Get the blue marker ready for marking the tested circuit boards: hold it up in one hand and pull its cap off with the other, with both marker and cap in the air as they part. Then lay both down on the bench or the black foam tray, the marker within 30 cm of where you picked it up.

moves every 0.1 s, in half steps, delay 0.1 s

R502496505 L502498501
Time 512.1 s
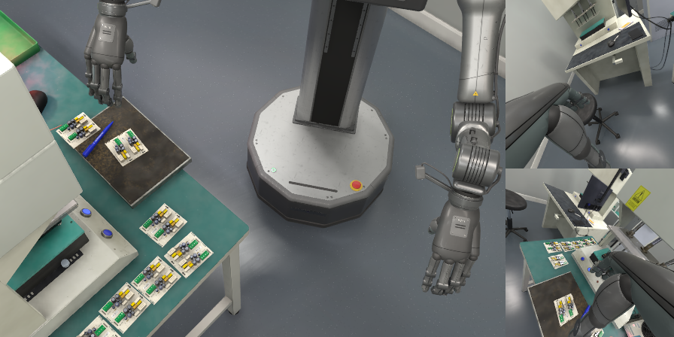C560 R425761464500600500479500402114t518487647i525624648m505625649r485625645l467623622e401683567 L600784359500600500521500598114t518513647i525376648m505376649r485375645l467377622e639778445

R502502505e499516502 L502504501
R502516505e499530502 L502518501e496518498
R502534505e498554504 L503536504e498536499
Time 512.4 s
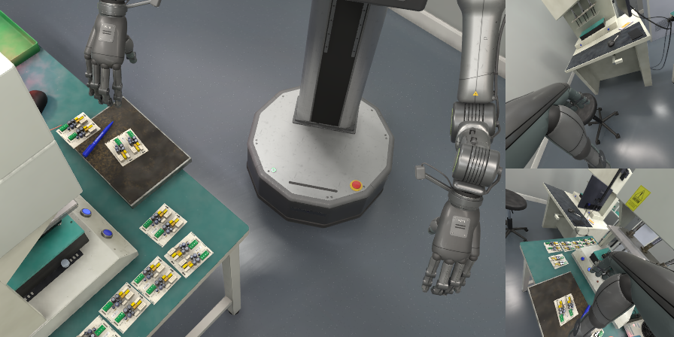C560 R425762464500600500479500402114t518487647i525624648m505625649r485625645l467623622e401683567 L600784359500600500521500598114t518513647i525376648m505376649r485375645l467377622e639778445

R501550503e496582505 L503552504e498550504
R501558503e495596506 L502560501e498556504
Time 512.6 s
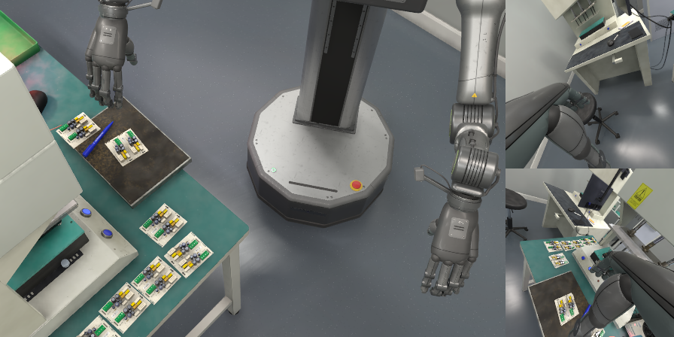C560 R425764464500600500479500402114t518487647i525624648m505625649r485625645l467623622e401686567 L600786359500600500521500598114t518513647i525376648m505376649r485375645l467377622e639781445

R501558503e496592505 L502560501e496556503
R502548505e500558500 L502550501e499552497
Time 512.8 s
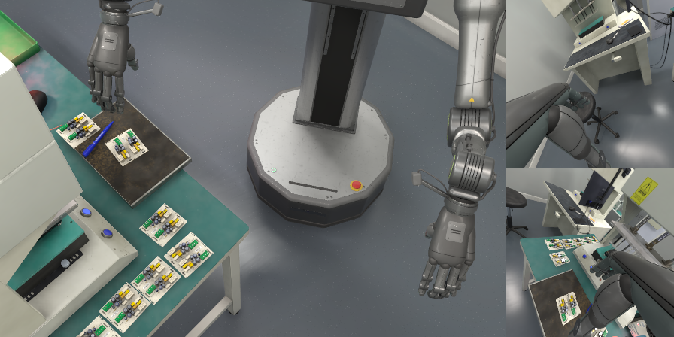C560 R425770464500600500479500402114t518487647i525624648m505625649r485625645l467623622e400693568 L600792359500600500521500598114t518513647i525376648m505376649r485375645l467377622e639785446

R503530504e503518495 L504532502e499540493
Re502502496
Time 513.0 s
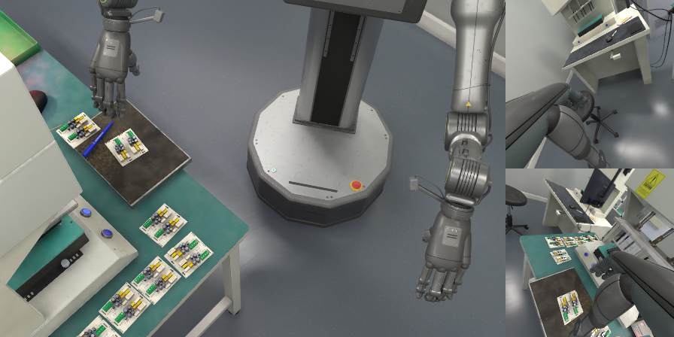C560 R424776464500600500479500402114t518487647i525624648m505625649r485625645l467623622e400699568 L600798359500600500521500598114t518513647i525376648m505376649r485375645l467377622e639792446

hold
R502496505
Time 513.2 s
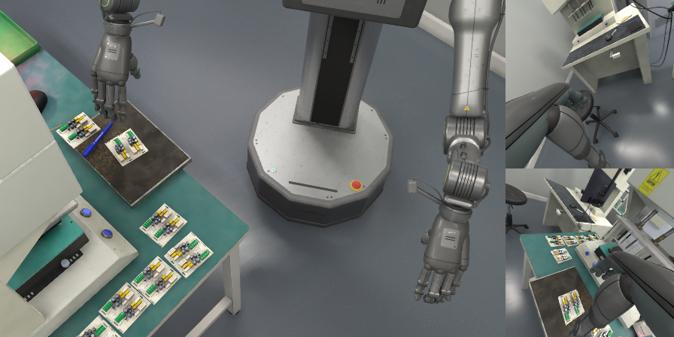C560 R425777464500600500479500402114t518487647i525624648m505625649r485625645l467623622e401698567 L600799359500600500521500598114t518513647i525376648m505376649r485375645l467377622e639793445

L501498503
hold
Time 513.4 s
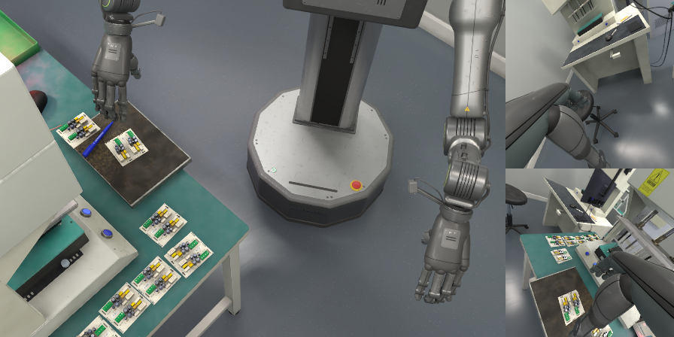C560 R425776464500600500479500402114t518487647i525624648m505625649r485625645l467623622e401698567 L600798359500600500521500598114t518513647i525376648m505376649r485375645l467377622e639793445

hold
hold
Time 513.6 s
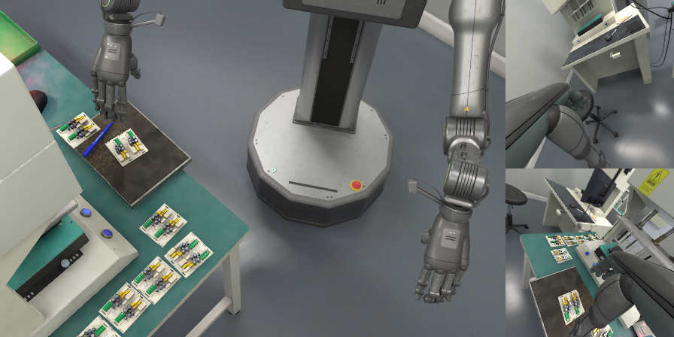C560 R425777464500600500479500402114t518487647i525624648m505625649r485625645l467623622e401698567 L600798359500600500521500598114t518513647i525376648m505376649r485375645l467377622e639793445

Ri499500500m500490500r500497500
Ri496500500m500464493r500471500l501488505
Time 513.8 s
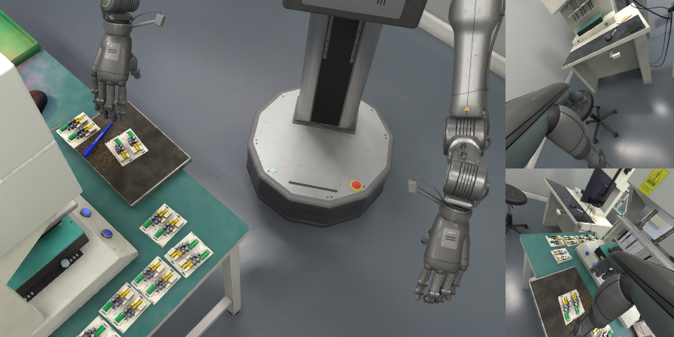C560 R425777464500600500479500402114t518487647i525624648m505625649r485625645l467623622e401698567 L600798359500600500521500598114t518513647i525376648m505376649r485375645l467377622e639793445

Ri494500500m501438468r501436480l505453505
Ri494500499m502443450r503432449l508428479
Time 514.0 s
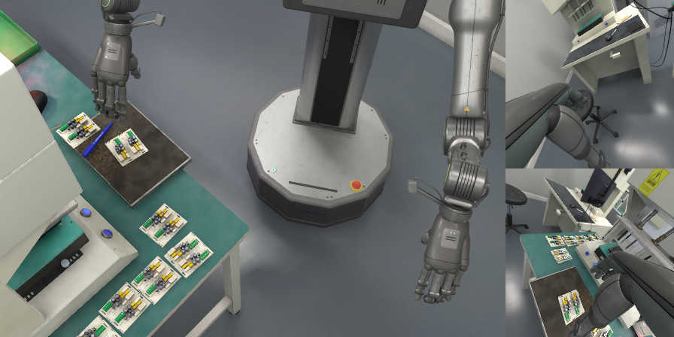C560 R425776464500600500479500402112t518487647i524624648m505609648r485616645l467620624e401698567 L600799359500600500521500598114t518513647i525376648m505376649r485375645l467377622e639793445

Rm504468451r503457441l507441448
Rr502487461l503473450
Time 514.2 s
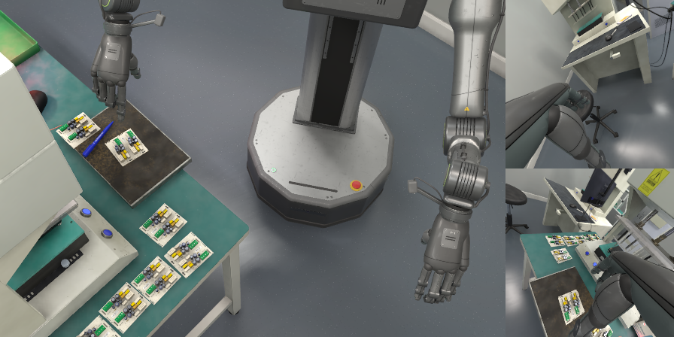C560 R425777464500600500479500402084t518487647i518621649m507556608r487552608l473557615e401698567 L600798359500600500521500598114t518513647i525376648m505376649r485375645l467377622e639793445

Ri500504499m500499490
Rm500500496r500500496
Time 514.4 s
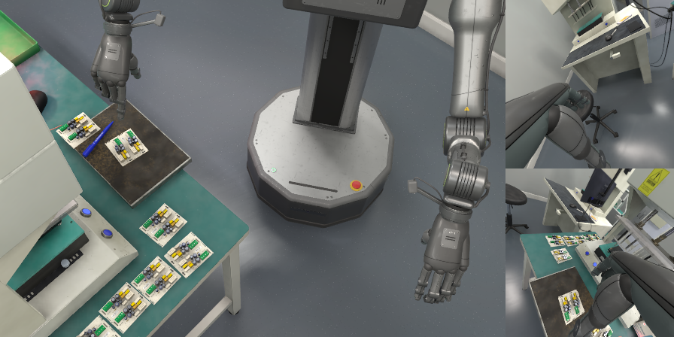C560 R425777464500600500479500402081t518487647i518619649m507552592r488547586l475544581e401698567 L600798359500600500521500598114t518513647i525376648m505376649r485375645l467377622e639793445

Rm500500498r500500497l501500498
Rl501500498 Li499500500m500510500r500503501
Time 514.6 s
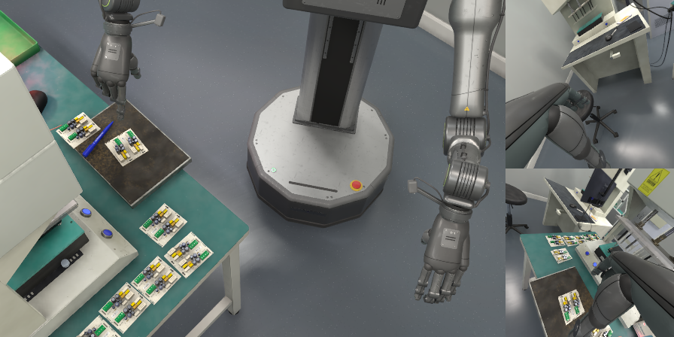C560 R425777464500600500479500402082t518487647i518622649m507552590r488547583l474545575e401698567 L600799359500600500521500598114t518513647i525376648m505376649r485375645l467377622e639793445

Rr500500498l501500498 Li496500500m500536493r500529500l501512505
Rr500500498l501500498 Li494500500m501562468r501564480l505547505
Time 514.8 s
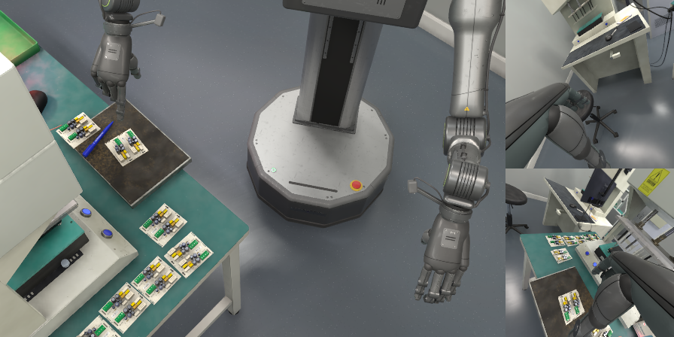C560 R425777464500600500479500402083t518487647i518623648m507552588r488547581l475545574e401698567 L600799359500600500521500598114t518513647i525376648m505378649r485375645l467377622e639793445

Rr500501498l500501498 Li494500499m502557450r503568449l508572479
Lm503532451r503542437l507559448
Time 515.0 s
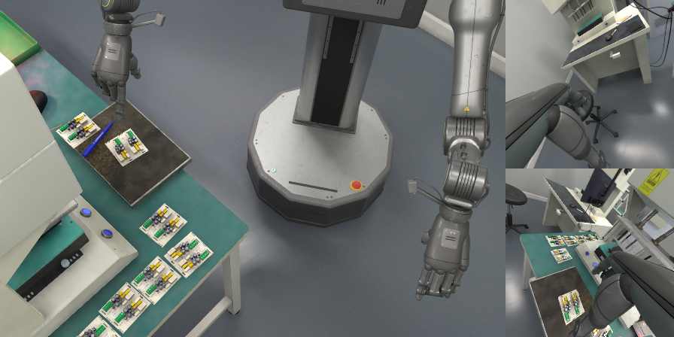C560 R425777464500600500479500402083t518487647i518623648m507552588r488547580l475545573e401698567 L600799359500600500521500598099t518513647i521376648m504416639r485410642l468396629e639793445

Ll503527450
Li500496499m500501490
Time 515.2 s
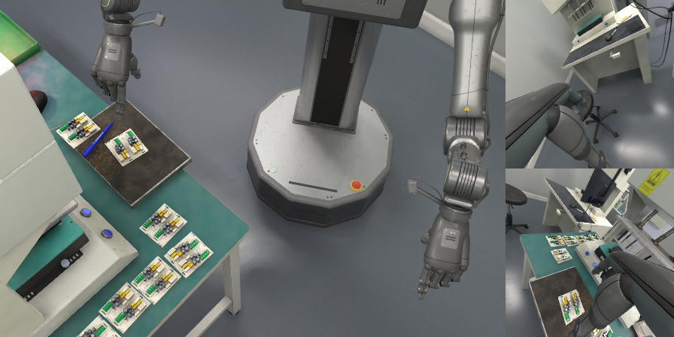C560 R425777464500600500479500402083t518487647i518623648m507552588r488547579l475546572e401698567 L600798359500600500521500598082t518513647i518380649m507446600r488451596l474452602e639793445

Rl500500499 Lm500500496
Rt500505501i500498501 L499500502t500498501i500501500m500500498r500500499l501499495
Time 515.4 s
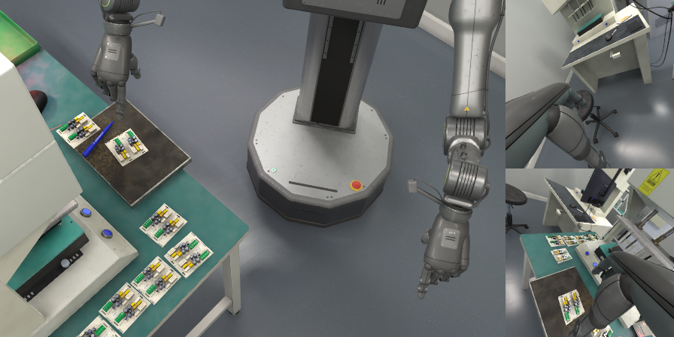C560 R425777464500600500479500402083t518487647i518623648m507552588r488548579l475546572e401698567 L600798359500600500521500598081t518513647i518380649m507448590r488452580l474455576e639793445

R496500503500506500500t500509501i500494501 L488500506498504504500t500495501i500507501r500500499
R492502503500510500500t500511501i500491501 L473500509499508506500t500492501i500510500
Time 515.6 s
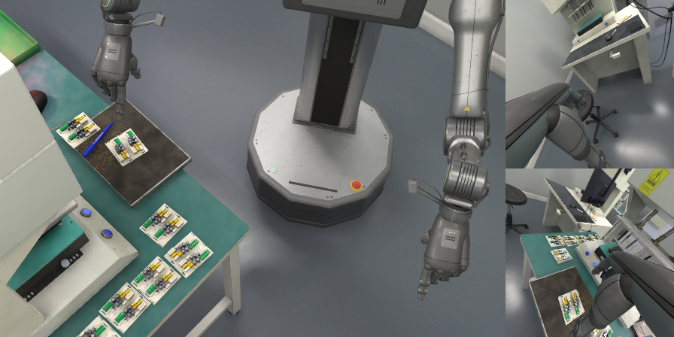C560 R425777464500600500479500402081t518488647i518623648m507552588r488548579l475546571e401698567 L600799359500600500521500598081t518513647i518379649m507448589r488452579l474455574e639793445

R483508503500518500500t500511500i500491500 L456500514498512510500t500489501i500507499
R477512502499524502500t500510500i500491500 L439502517498516513500t500491500
